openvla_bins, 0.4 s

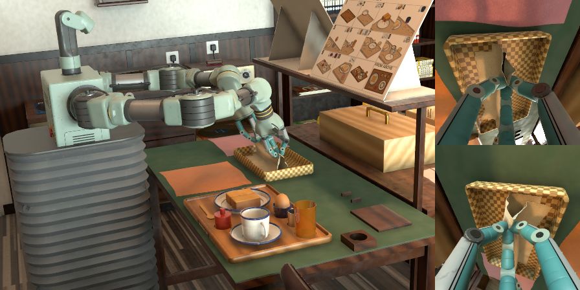R 202 23 1964, 34 79 51, -93 21 30, 0, tips 0 -7 148, 6 6 148, -4 3 147. L 140 -27 2135, 43 87 26, 59 -49 64, 0, tips 0 8 148, 5 -6 148, -5 -6 148. Base. Camera 702, -6 -95 -30

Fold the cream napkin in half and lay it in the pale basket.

118 118 121 127 125 134 16 128 128 128 128 128 128 128 128 128 117 118 121 124 129 134 19 128 128 128 128 128 128 128 128 128 128 128 128
